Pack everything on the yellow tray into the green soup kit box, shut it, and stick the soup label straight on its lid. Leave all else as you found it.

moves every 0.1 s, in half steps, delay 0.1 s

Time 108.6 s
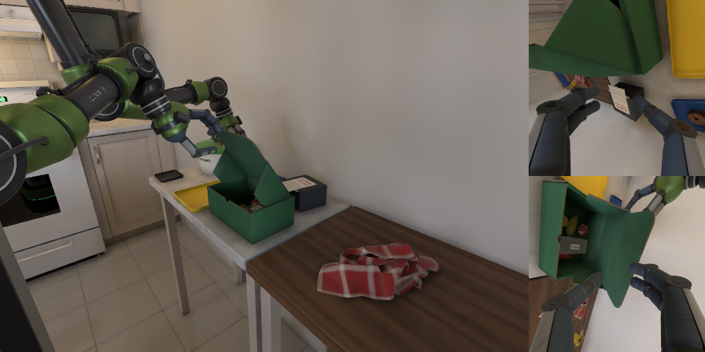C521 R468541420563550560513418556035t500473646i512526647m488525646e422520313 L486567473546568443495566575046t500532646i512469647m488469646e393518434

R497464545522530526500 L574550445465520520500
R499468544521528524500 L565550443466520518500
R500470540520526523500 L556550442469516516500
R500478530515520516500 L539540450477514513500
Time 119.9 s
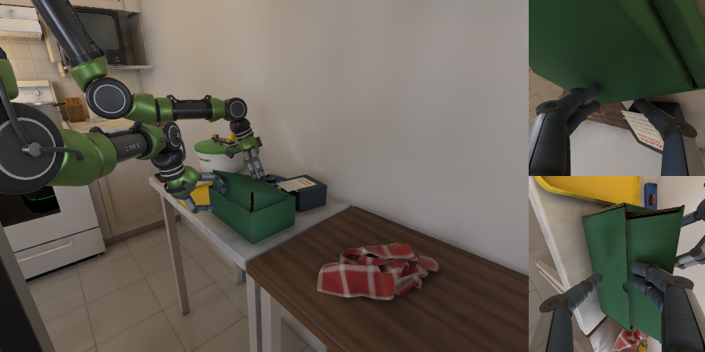C521 R465586427560564547550423540040t500471645i512528647m488528647e424520324 L497582453531573439521557579047t500533646i512468646m488469646e401516432

R518398458512508531500i500498499m500498499 L500502497501502502500
R556394475514512537500m500497499 Li500503500
R584402494512514539500i500498500
R606418510510514540500 L500502497500500500500
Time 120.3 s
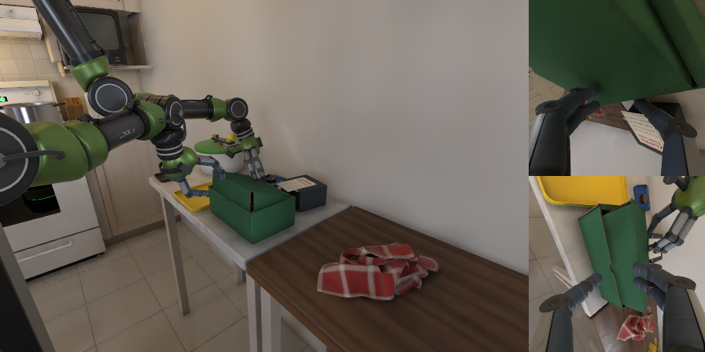C521 R466571420551571549564431534041t500471645i512529646m488530647e422521317 L498582453530573439522557579047t500533646i512468647m488469646e402516433

R617434518509514538500
R624468520509514538500
R620502521508514534500
R589538510508512527500
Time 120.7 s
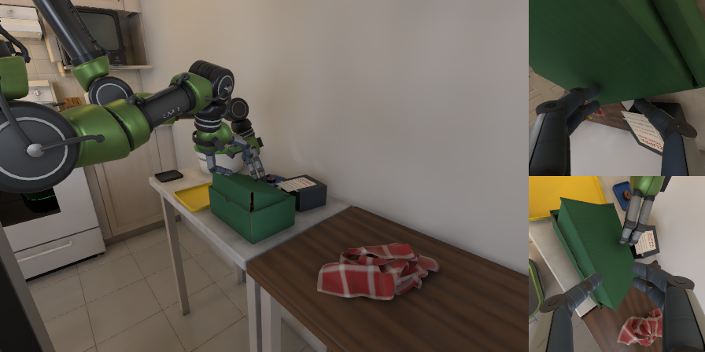C521 R485560423538578549581446524040t500471645i512529647m488529647e430520329 L498582453530573438522558579047t500533646i512468647m488469646e403516433

R550560499505508516500 Li500503500
R511570489502506509500
R491568485 Li500504500
R483564485
